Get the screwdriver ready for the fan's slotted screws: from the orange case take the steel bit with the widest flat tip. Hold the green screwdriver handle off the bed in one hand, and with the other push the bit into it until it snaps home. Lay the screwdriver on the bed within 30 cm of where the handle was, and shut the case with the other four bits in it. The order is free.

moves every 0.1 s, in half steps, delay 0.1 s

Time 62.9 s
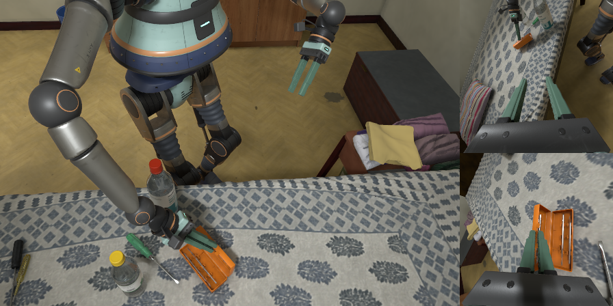C551 R493709334568573494437554444005e420605359 L551654430463572441457542580040e562626534

R492496494489500513500
R494496493489500513500
R494498493488500511500
R492496494490500511500
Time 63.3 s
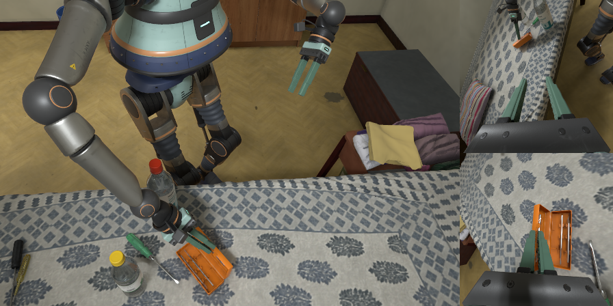C551 R491709333560579487432542440005e419603358 L551654430463572442457542580040e562626534

R492498494492500508500
R492500494495500505500
R490502494497500503500
R492500492
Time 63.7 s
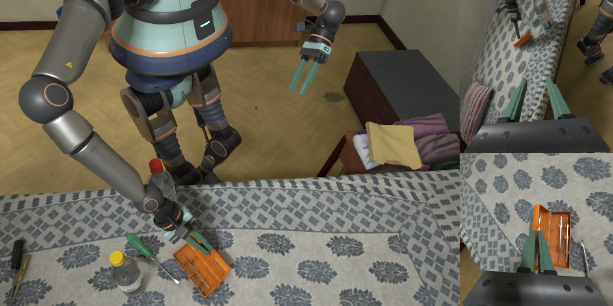C551 R490709331556581483430535438005e418603358 L551654430463572442457542580040e562626534

R492500492
R494500491
R494502493
R495502495499500502500
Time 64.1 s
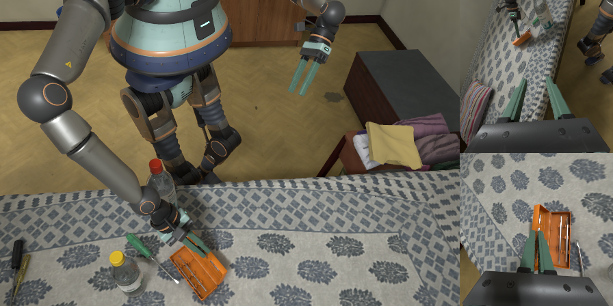C551 R488709330556581482430535438005e418602358 L551654430463572442457542580040e562626534

hold
hold
hold
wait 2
R501500504500500500507
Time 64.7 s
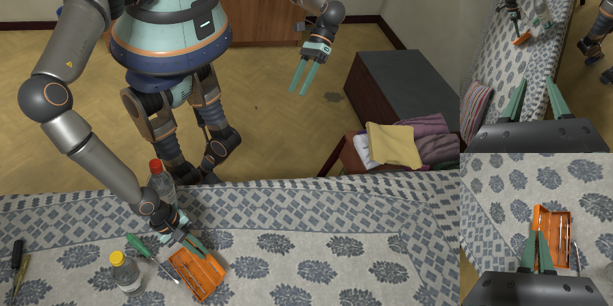C551 R488709329555582482429534438005e418602358 L551654430463572442457542580040e562626534

R503500505
R503498505501500498500
R505498505505500495500
R505498505506500492500
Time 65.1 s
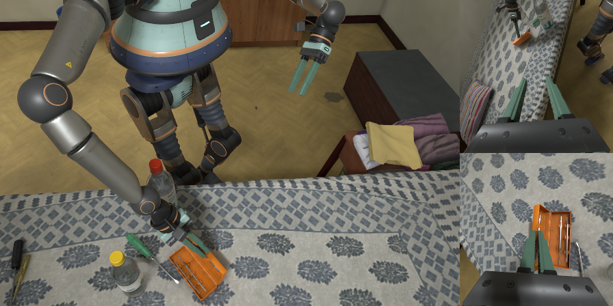C551 R489709330557581484430537438005e418602358 L551654430463572442457542580040e562626534

R505498505506500492500
R505498505508500492500
R505498505510500489500
R506498507510500489500
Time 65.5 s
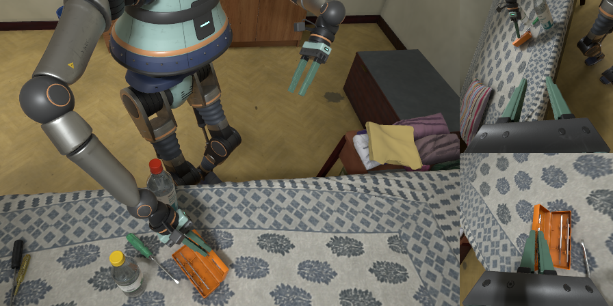C551 R490709331562578488433544441005e419603358 L551654430463572442457542580040e562626534

R506500507508500490500
R506498507510500489500
R505498505510500489500
R505498505510500489500
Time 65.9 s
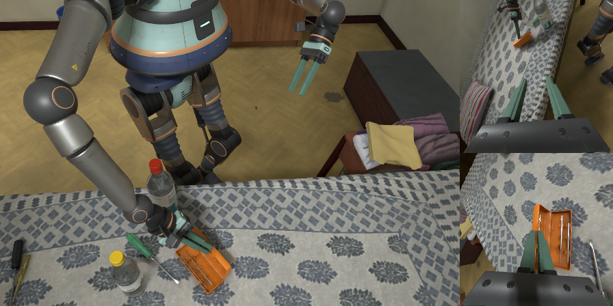C551 R491709333568573493437554444005e420604358 L551654430463572442457542580040e562626534

R505500505510500489500
R505500505508500490500
R503502505508500492500
R505500503508500492500
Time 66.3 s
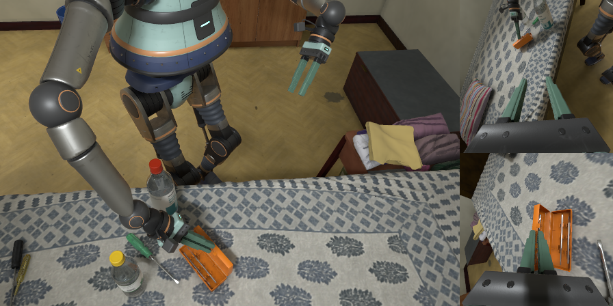C551 R492709334573568498441562448005e422606359 L551654430463572442457542580040e562626534

R503502503508500492500
R503502503506500492500
R503500503505502495500
R502500501503502497500
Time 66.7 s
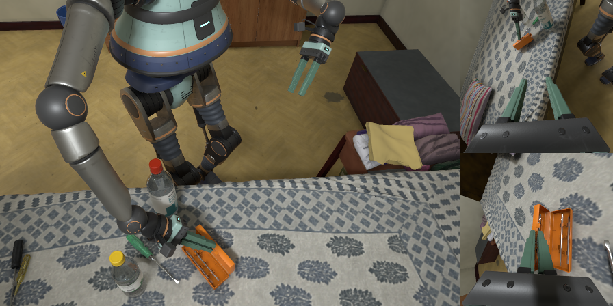C551 R493709335577564501444567451005e423609360 L551654430463572442457542580040e562626534

R500500500
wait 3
R500502500500500500509
R498502500
R498504499500500502509
hold
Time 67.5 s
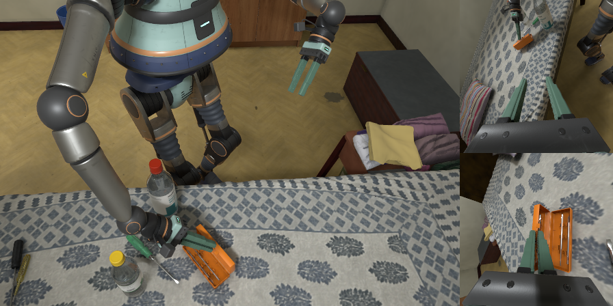C551 R493709335577564501445568452005e423609360 L551654430463572441457542580040e562626534

R495502497499500502509
R495502495497500503500
R495502495497500503500
R495502495497500505500
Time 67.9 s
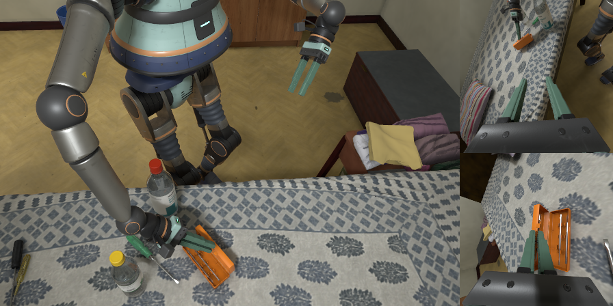C551 R492709334576565501444566451005e423609360 L551654430463572441457542580040e562626534

R495502495497500505500
R495502497497500503509
hold
hold
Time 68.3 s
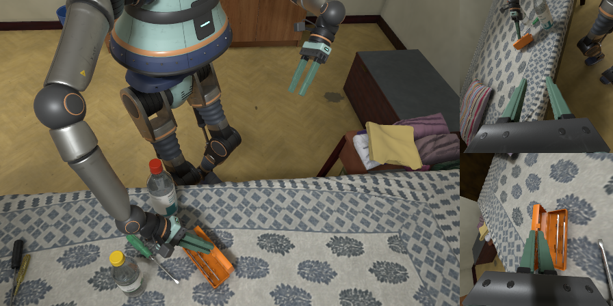C551 R491709333575566499442564449005e422608359 L551654430463572441457542580040e562626534

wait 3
R498502500497500505500
R498502499494500508500
R497502497490500511500
R497500497489500513500
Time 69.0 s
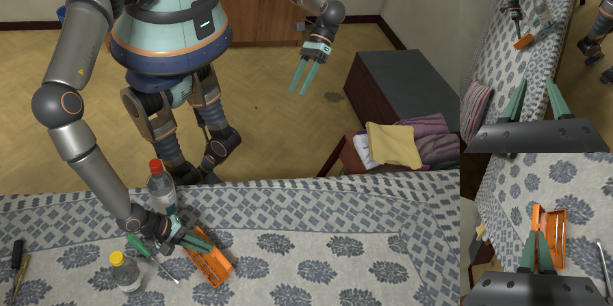C551 R490709333572569497440561448006e421606359 L551654430463572441457542580040e562626534

R497500497487500516509
R497500497487500516500
R497500497487500514500
R495500497487500514500
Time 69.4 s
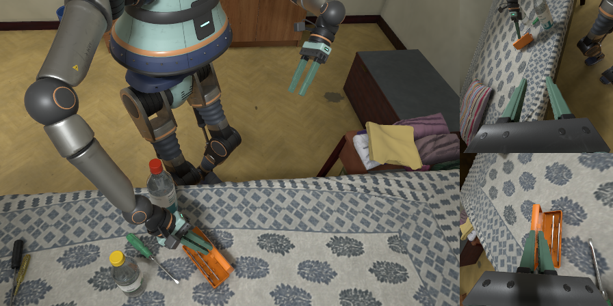C551 R490709332564576490434549443006e420603358 L551654430463572441457542580040e562626534

R495500497488500511500
R497500497492500508500
R497500495494500508500
R495502495495500505500
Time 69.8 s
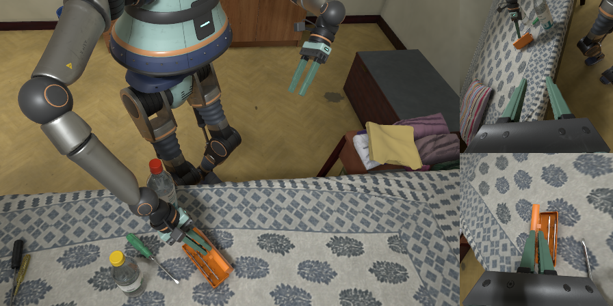C551 R489709332558580484430539440005e418603358 L551654430463572441457542580040e562626534

R497502497
R498500499500500500497
R500500498
hold
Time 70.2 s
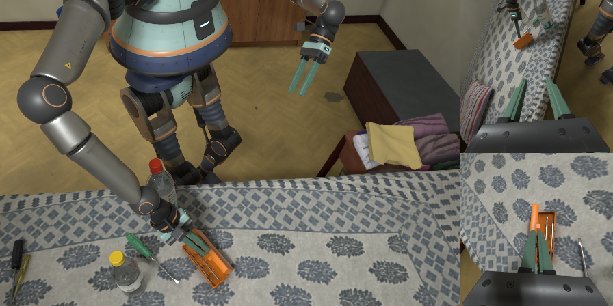C551 R488710331557581483430537439001e418603359 L551654430463572441457542580040e562626534

hold
R498502499503500495500
R495502495508500492500
R492504494512500489500
